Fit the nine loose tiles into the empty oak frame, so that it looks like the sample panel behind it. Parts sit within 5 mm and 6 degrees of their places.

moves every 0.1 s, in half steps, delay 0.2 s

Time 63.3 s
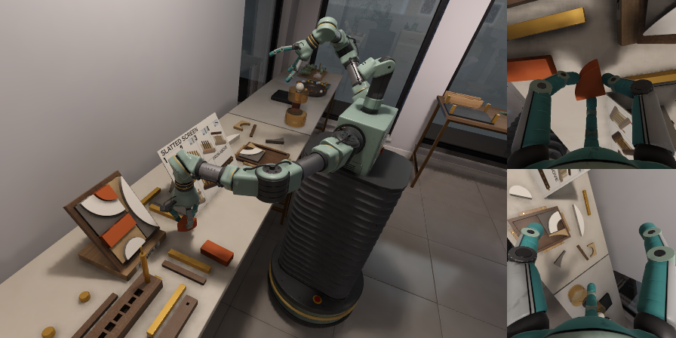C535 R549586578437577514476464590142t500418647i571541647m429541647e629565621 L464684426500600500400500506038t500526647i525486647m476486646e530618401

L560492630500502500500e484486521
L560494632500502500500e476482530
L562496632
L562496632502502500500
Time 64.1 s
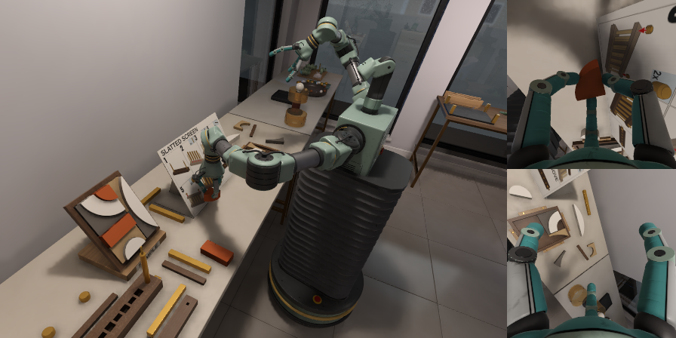C535 R549586578437577514476464590142t500418647i571541647m429541647e629565620 L482683467499600500400499508038t500526647i525485646m476486646e524614409

L562496632500502500500
L562496632e454478604
L562496632500502500500e456478614
L560496632502502500500e463476615
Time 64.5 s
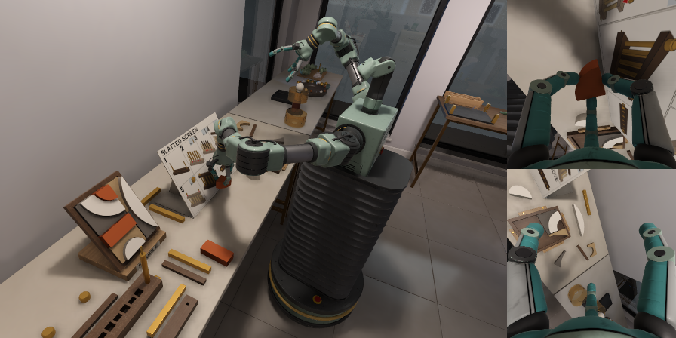C535 R549586578437577514476464590142t500418647i571541647m429541647e629565620 L492683489499600500400499509038t500526647i525485646m476486646e516612421

L560496632
L560496632502504502500
L558496632t500495498m507502498
L556496632
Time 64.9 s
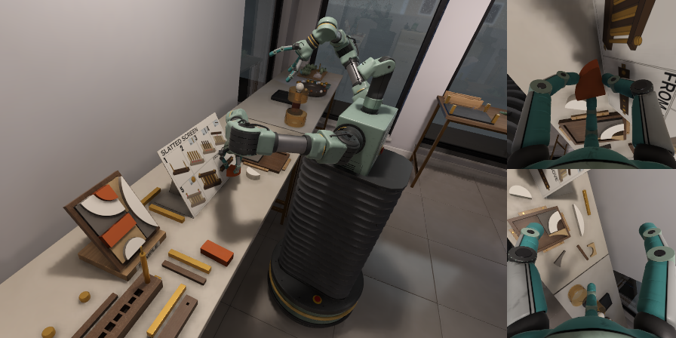C535 R549586578437576514476464590142t500418647i571541647m429541647e629564620 L502683511499600500401499510038t500526647i525485646m476486646e509607440

L552498634500502500500
L548498637
L541496639
L535496640502502500500
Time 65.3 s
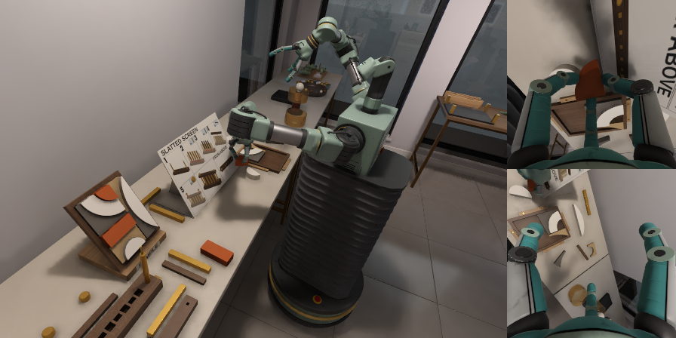C535 R549586578437576514476464590142t500418647i571541647m429541647e629564620 L510683533499600500401499512038t500525646i525485646m476486646e507606462

L529496640
L525498639502504502500
L520500637
L518504629
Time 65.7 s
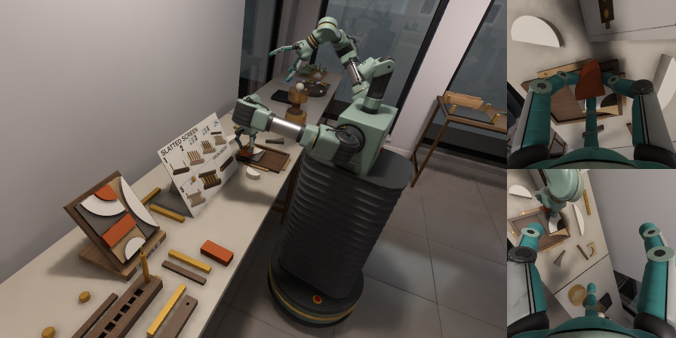C535 R549586579437576514476464590142t500418647i571541647m429541647e629564620 L516683557499600500401499513038t500525646i525485646m476486646e510606486

L514512603
L510518573
L505516538
hold
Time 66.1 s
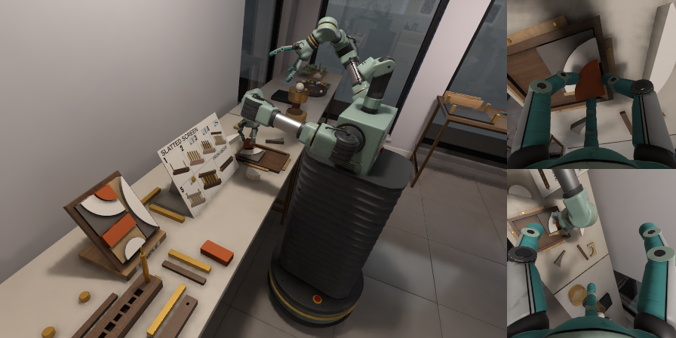C535 R549586579437576514476464590142t500418647i571541647m429541647e629564620 L518684578499600500401499514038t500525646i525485646m476486646e518610507

hold
L502498498
hold
hold
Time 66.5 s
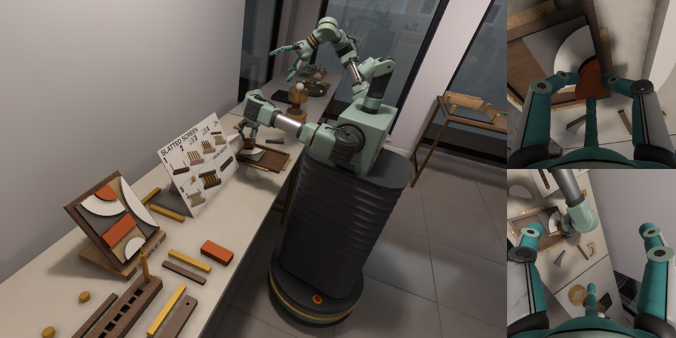C535 R549586579437576514476464590142t500418647i571541647m429541647e629564620 L519686581498600500401498514038t500525646i525485646m476486646e521613512

L502496498500502500500
hold
hold
hold
hold
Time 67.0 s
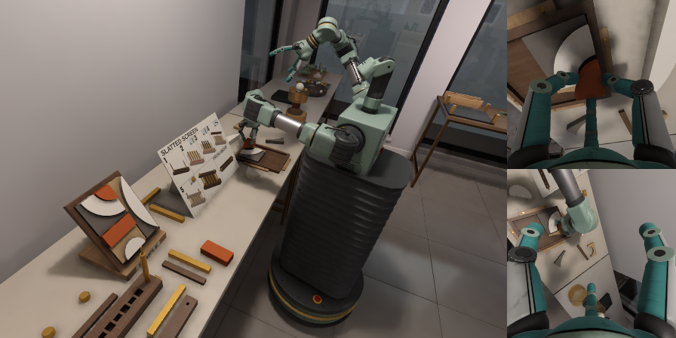C535 R549586579437576514476464590142t500418647i571541647m429541647e629564620 L519686581498600500401498515038t500525646i525485646m476486646e521613512

Li492503498
L500498494e502496504
Le502496504
hold
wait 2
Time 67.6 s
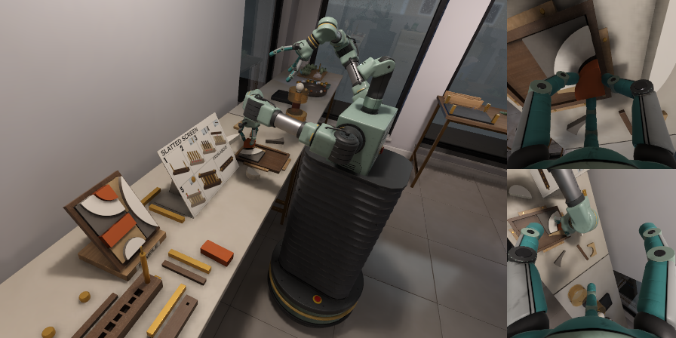C535 R549586579437576514476464590142t500418647i571541647m429541647e629565620 L518686581498600500401498515038t500525646i525485647m476486646e521612512

L500502498
L500510498502498498500
L500522498
L500530498
L504526496
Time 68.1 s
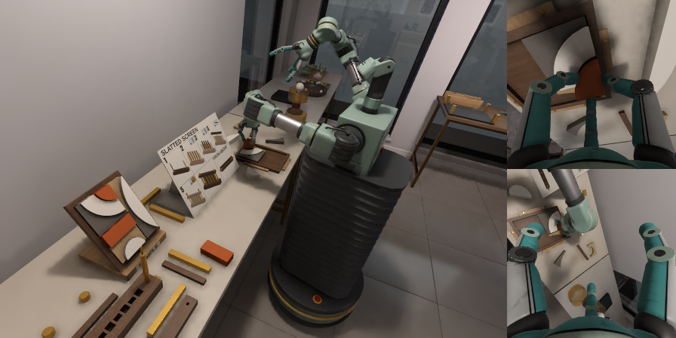C535 R549586579437576514476464590142t500418647i571541647m429541647e629565620 L518687581499600500401499515038t500525646i525485647m476486646e521612512

L506518496i491504497
L508514495
L504514496
L502514498
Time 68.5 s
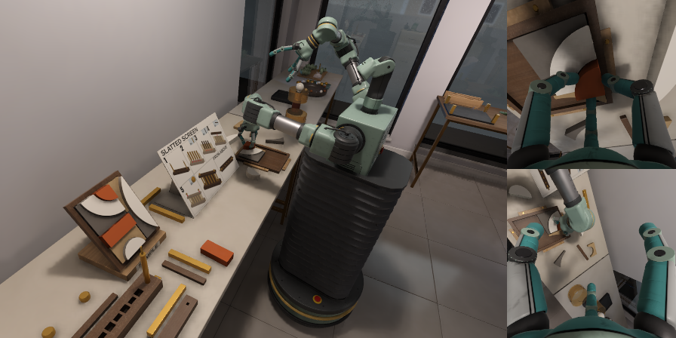C535 R549586579437576514476464590142t500418647i571541647m429541647e629565620 L519692581499600501401499514038t500525646i525485647m476486646e520616512

L500512498
hold
L500502498
hold
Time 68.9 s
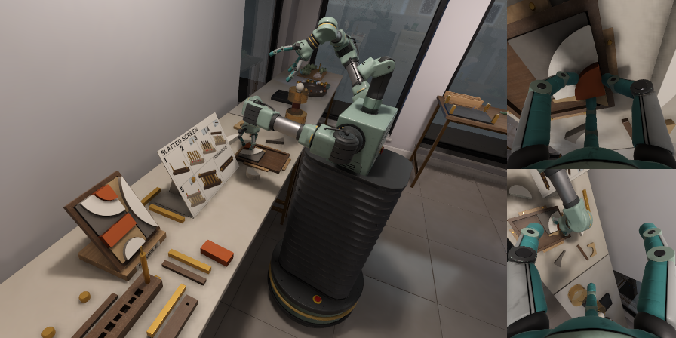C535 R549586579437576514476464590142t500418647i571541647m429541647e629565620 L519694581499600501401499514038t500525646i525485647m476486646e520617512

Lt500496499i493505498
hold
hold
R502498500t500508500i493496500m507496500 L500500498500500500500t500498499i496502499m504501499
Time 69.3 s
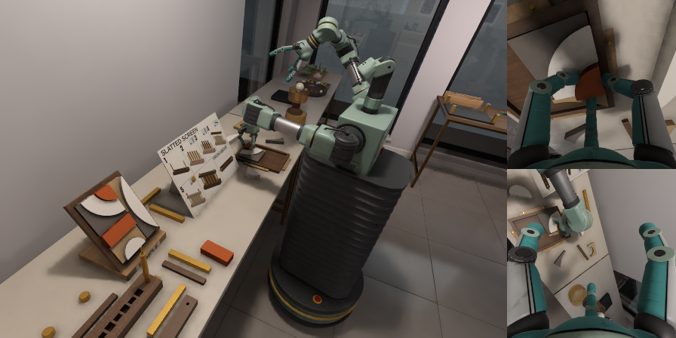C535 R549586579437576514476464590142t500418647i571541647m429541647e629565620 L519694581499600501401499514038t500525646i525485646m476486646e520618512

R506500502t500512500i490494500m510494500 Lt500500499i499500500m500500501
Rt500511500i491495500m509495500 L502498498t500501500i501499500m499499500
Rt500508499i491495499m509495499 L502498498t500503500i502499500m498499499
Rt500506500i491495500m509495500 Lt500503500i503499500m498499499
